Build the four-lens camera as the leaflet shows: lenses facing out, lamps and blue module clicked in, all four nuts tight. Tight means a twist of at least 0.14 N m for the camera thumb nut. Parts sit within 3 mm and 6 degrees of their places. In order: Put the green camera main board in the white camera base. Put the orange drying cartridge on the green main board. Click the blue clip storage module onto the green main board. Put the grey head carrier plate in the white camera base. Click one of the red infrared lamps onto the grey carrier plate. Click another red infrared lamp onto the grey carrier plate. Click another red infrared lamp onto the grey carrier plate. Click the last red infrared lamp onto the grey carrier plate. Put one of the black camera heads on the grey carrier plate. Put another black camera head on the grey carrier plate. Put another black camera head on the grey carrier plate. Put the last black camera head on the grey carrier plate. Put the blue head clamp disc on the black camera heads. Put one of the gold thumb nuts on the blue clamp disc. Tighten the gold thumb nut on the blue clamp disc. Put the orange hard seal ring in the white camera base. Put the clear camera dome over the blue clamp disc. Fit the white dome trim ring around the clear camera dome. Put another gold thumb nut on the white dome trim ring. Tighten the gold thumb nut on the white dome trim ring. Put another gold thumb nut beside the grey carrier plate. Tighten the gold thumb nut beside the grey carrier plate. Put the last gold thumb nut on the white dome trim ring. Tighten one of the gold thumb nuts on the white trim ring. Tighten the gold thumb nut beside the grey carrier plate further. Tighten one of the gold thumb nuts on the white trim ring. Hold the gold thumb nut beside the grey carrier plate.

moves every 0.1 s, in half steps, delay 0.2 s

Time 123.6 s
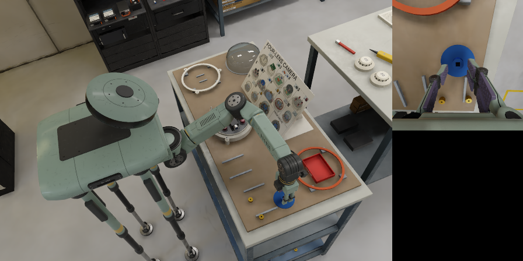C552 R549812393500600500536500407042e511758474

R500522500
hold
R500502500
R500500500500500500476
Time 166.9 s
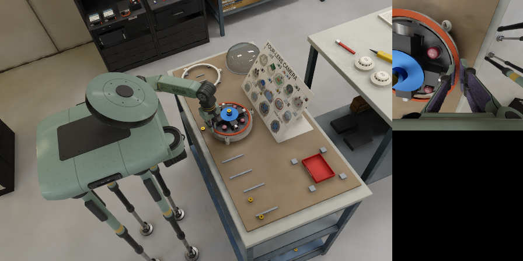C552 R478804484500600500418500443008e399763523

R506504502502500507500
R506506502502500507500
R504508501502500507500
R502510499
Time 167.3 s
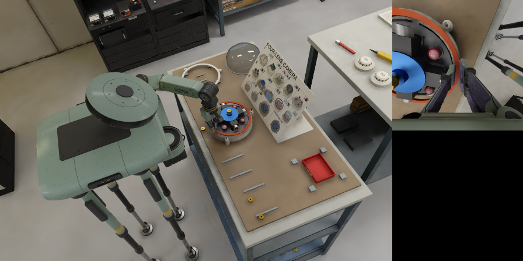C552 R479804485497600501418498443008e401761524

R500508500500500500500
R500508500
R500510500
R500510500
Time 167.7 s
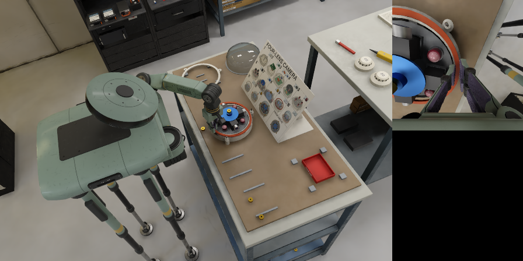C552 R479806485494600502418496443008e403761524

R500506500
R500500500
hold
hold
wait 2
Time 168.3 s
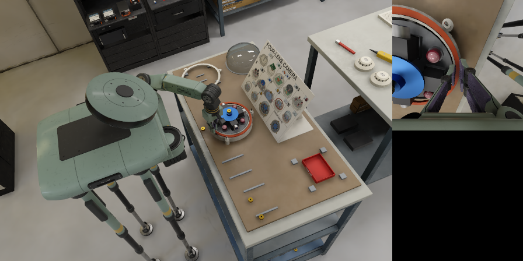C552 R479807485494600502418496443008e403761524

hold
R500500500500500500510
R500500500500500500508
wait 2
R502492501
R500472500
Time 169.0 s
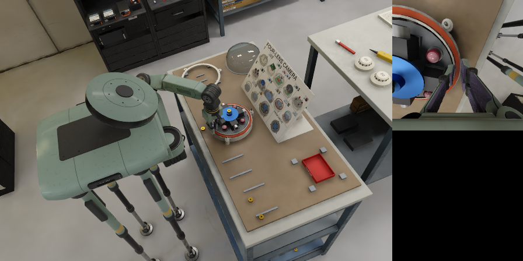C552 R479807485494600501418496443016e403761524

R510456486500502500500
R529452459500504500500
R550458431500508500496e590456506
R560464418499510498500e623478514
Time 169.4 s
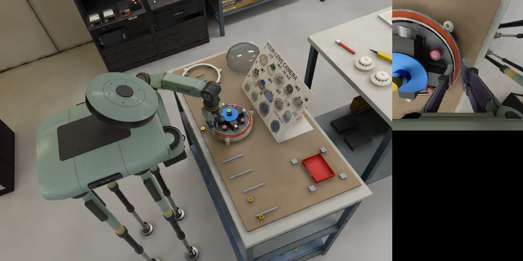C552 R480802484495600502418496443016e405758524

R563470415499510498494e628478505
R563472415499510498500e617464487
R562470412499510498500e624476483
R565470411497510497500e632492479
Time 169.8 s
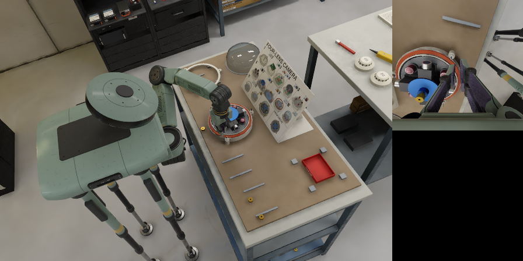C552 R492794468496600502414497449009e428751525

R566472413497510497500e628496470
R563472415499510498500e622494457
R561470414499510496497e615498451
R564470413497510495500e613502442
